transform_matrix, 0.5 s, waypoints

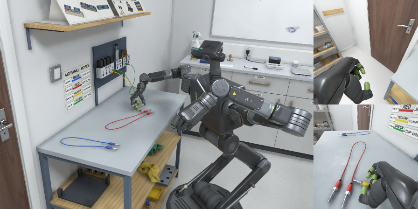R 272 -481 21, -6 53 -85, 99 11 0, 14, tips 17 27 106, 17 68 108, 7 43 74, -10 40 66, -21 40 60. L 460 278 284, 18 -45 -88, -93 -36 0, 13, tips 17 -27 106, 17 -67 107, 6 -44 74, -10 -40 66, -22 -39 59. Base. Camera 1010 1086 792, -45 -80 -39, -88 47 4
right matrix: -0.092 0.994 -0.056 0.272 0.842 0.108 0.529 -0.481 0.532 0.002 -0.847 0.021; gripper: 0.014; thumb: 0.017 0.027 0.106; index: 0.017 0.068 0.108; middle: 0.007 0.043 0.074; ring: -0.010 0.040 0.066; little: -0.021 0.040 0.060
left matrix: 0.315 -0.932 0.177 0.460 -0.817 -0.362 -0.449 0.278 0.482 -0.003 -0.876 0.284; gripper: 0.013; thumb: 0.017 -0.027 0.106; index: 0.017 -0.067 0.107; middle: 0.006 -0.044 0.074; ring: -0.010 -0.040 0.066; little: -0.022 -0.039 0.059
base: 0.000 0.000 0.000

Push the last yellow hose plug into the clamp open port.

right matrix: -0.084 0.995 -0.054 0.278 0.845 0.100 0.525 -0.480 0.527 -0.002 -0.850 -0.002; gripper: 0.013; index: 0.017 0.067 0.108; little: -0.022 0.040 0.059
left matrix: 0.316 -0.932 0.177 0.461 -0.817 -0.362 -0.449 0.277 0.482 -0.003 -0.876 0.284; ring: -0.010 -0.040 0.065; little: -0.021 -0.039 0.059
